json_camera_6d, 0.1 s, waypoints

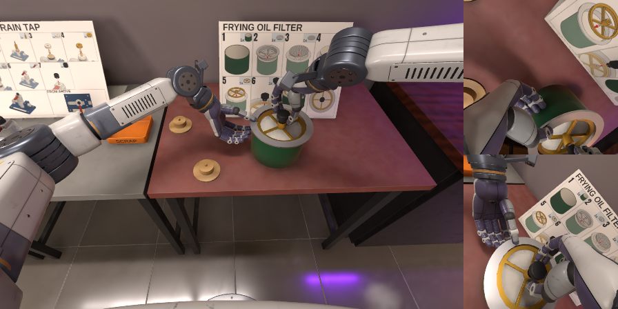R 140 -109 569, 1 62 78, -42 -71 57, 40, tips 15 19 125, 24 74 126, 6 74 125, -10 40 65, -22 39 59. L 50 -87 625, 97 23 12, 22 -50 -83, 33, tips 15 -21 125, 21 -69 125, 4 -69 125, -12 -70 122, -28 -72 109. Base. Head 0 51. Camera 529, 0 -62 -78
{"right": {"position": [0.140, -0.109, 0.569], "rotation": [-0.907, 0.333, -0.259, -0.422, -0.706, 0.568], "gripper": 0.040, "thumb": [0.015, 0.019, 0.125], "index": [0.024, 0.074, 0.126], "middle": [0.006, 0.074, 0.125], "ring": [-0.010, 0.040, 0.065], "little": [-0.022, 0.039, 0.059]}, "left": {"position": [0.050, -0.087, 0.625], "rotation": [0.137, -0.831, 0.539, 0.224, -0.504, -0.834], "gripper": 0.033, "thumb": [0.015, -0.021, 0.125], "index": [0.021, -0.069, 0.125], "middle": [0.004, -0.069, 0.125], "ring": [-0.012, -0.070, 0.122], "little": [-0.028, -0.072, 0.109]}, "base": [0.000, 0.000, 0.000], "head": [0.001, 0.899]}

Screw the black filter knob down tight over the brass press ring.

{"right": {"position": [0.141, -0.111, 0.574], "rotation": [-0.645, 0.595, -0.480, -0.764, -0.503, 0.404], "gripper": 0.040, "thumb": [0.015, 0.019, 0.125], "index": [0.024, 0.074, 0.126], "middle": [0.006, 0.073, 0.125], "ring": [-0.010, 0.040, 0.066], "little": [-0.021, 0.039, 0.059]}, "left": {"position": [0.050, -0.078, 0.636], "rotation": [0.141, -0.824, 0.548, 0.244, -0.508, -0.826], "gripper": 0.019, "thumb": [0.015, -0.051, 0.116], "index": [0.021, -0.069, 0.125], "middle": [0.004, -0.069, 0.126], "ring": [-0.012, -0.070, 0.122], "little": [-0.028, -0.071, 0.109]}, "base": [0.000, 0.000, 0.000], "head": [-0.007, 0.897]}
